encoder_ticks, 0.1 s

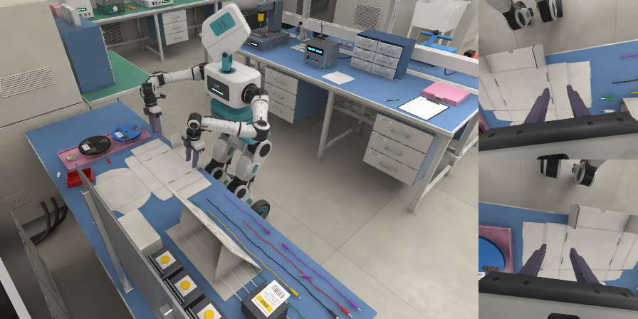R joints 82 32 -70 92 86 -96 59, 510 -112 917, 7 17 -98, 0 99 17, 61. L joints 87 51 -76 93 93 -92 43, 511 242 918, 7 -17 -98, 0 98 -18, 45. Torso joints 294. Base. Camera 1126 1333 1909, -51 -60 -62, -76 65 0
2986,2412,1253,3093,3021,960,2715,61,3038,2626,1182,3108,3110,1004,2534,45,294,0,0,2048

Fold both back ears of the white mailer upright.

2992,2372,1230,2986,2965,985,2644,63,3036,2568,1163,2999,3054,1031,2479,63,293,0,0,2048
